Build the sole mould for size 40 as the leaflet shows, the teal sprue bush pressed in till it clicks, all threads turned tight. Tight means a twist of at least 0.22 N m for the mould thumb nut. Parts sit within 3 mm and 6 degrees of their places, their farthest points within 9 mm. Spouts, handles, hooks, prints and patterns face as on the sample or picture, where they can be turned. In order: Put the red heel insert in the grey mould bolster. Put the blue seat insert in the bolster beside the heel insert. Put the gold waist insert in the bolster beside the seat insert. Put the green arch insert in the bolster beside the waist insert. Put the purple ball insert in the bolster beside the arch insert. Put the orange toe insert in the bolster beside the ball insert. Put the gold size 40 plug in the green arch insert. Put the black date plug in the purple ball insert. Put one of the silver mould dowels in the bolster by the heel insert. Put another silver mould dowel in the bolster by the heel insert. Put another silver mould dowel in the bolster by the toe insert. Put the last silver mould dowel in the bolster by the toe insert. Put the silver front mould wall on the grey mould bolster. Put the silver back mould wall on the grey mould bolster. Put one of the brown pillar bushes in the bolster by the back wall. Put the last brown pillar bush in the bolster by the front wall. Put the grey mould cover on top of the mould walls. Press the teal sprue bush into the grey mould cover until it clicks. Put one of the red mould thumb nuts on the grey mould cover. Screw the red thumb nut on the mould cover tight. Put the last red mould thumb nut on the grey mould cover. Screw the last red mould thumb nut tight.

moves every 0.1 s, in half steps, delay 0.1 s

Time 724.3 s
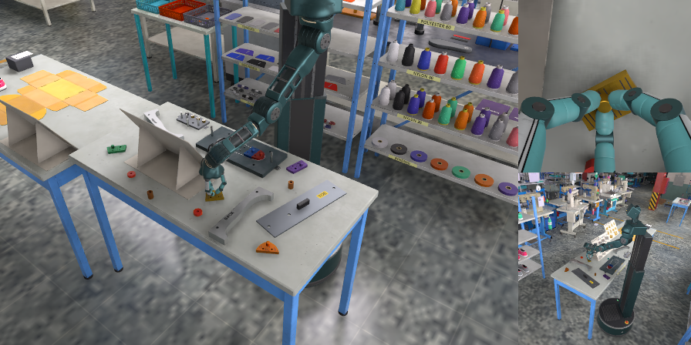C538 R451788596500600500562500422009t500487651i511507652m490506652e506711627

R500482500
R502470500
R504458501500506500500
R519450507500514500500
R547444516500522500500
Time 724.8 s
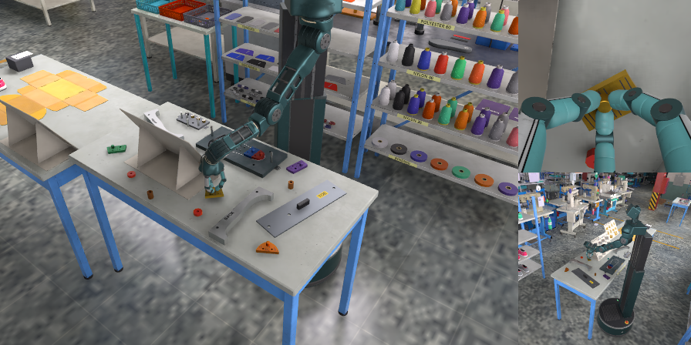C538 R452781596500600500560500420009t500487651i511507652m490506652e509715629

R567452515495524507500
R566468499481522521500
R562482483466520535500
R566486469451528537500
R573482458436538531500
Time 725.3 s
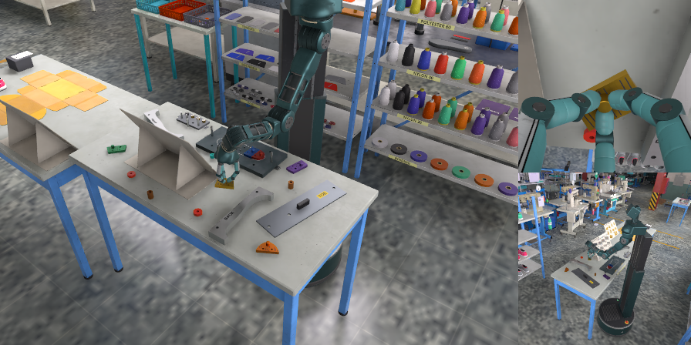C538 R467772595481597484543493410009t500487651i511507652m490506652e527733641

R580480451425544514500
R587482446423546497500
R594484447426548478500
R598486452432548461500
R606490461442548447500
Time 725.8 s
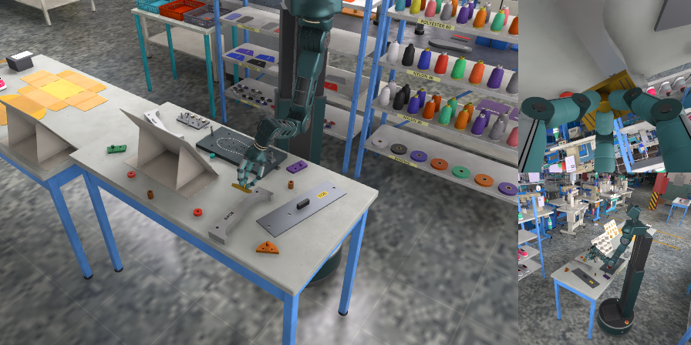C538 R489767581463571441504438422009t500487651i511507652m490506652e542741655

R613492470451546440500
R615494484465542436500
R617496496477538433500
R616498508487532435500
R616500518496526440500
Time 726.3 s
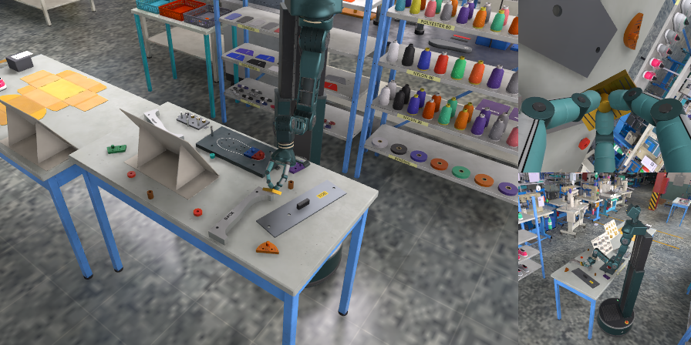C538 R520765576473567431441432457009t500487651i511507652m490506652e548743664

R613500527502518445500
R610500535509514450500
R607500542514508456500m518489488
R606502548517504461500
R602502552520500469500
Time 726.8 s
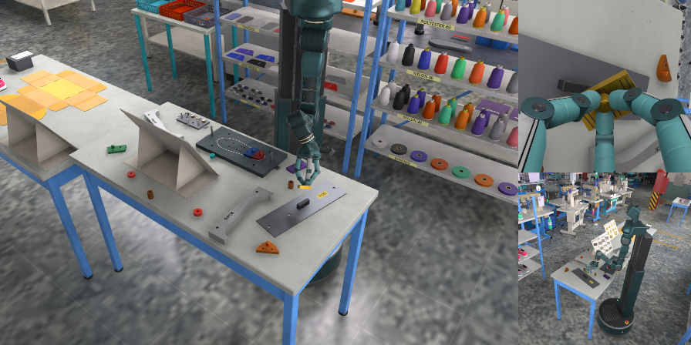C538 R549766586496579439412468464009t500487651i511507652m490506652e552744672

R601502559520496473500
R598502563521492479500
R592504568522490483500
R591504572525486489500
R587506575525484490500
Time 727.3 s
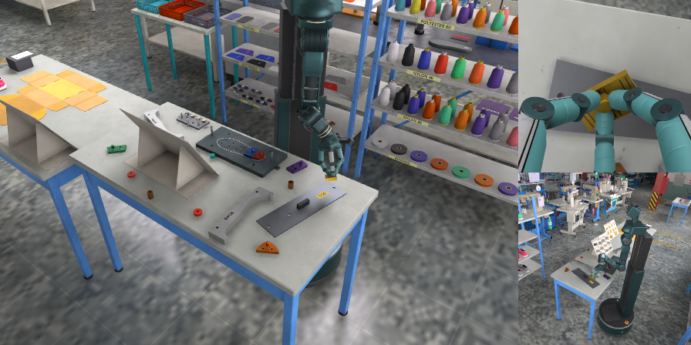C538 R576767603515589456410493457009t500487651i511507652m490506652e553744680

R584506579525482494500
R578508584524480499500
R575508589525478505500
R571508591525476509500
R567510594524476515500
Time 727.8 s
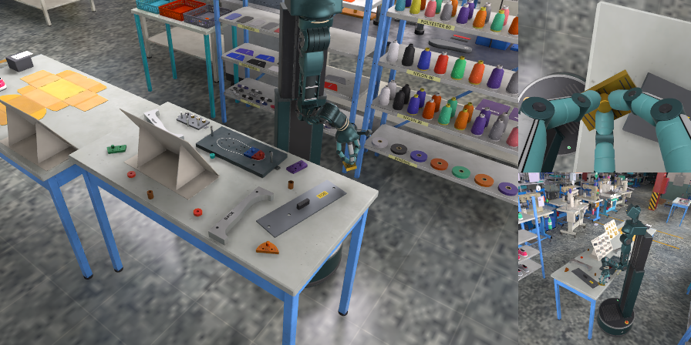C538 R597769626520596480419505442009t500487651i511507652m490506652e550744682

R564512596523478521500
R569512591519482524500
R580512582515488524500
R589508562510496517500
R591502542505504507500i481488487
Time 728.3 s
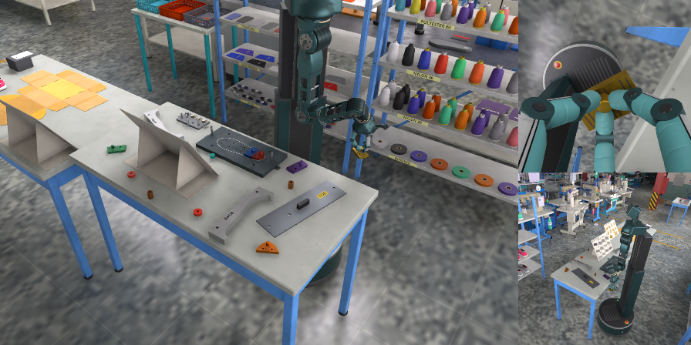C538 R615772651501600499428500430009t500487651i511507652m490506652e556744674

R576498524500506500500
R555498515500504498500
R529498506
hold
Ri481488487
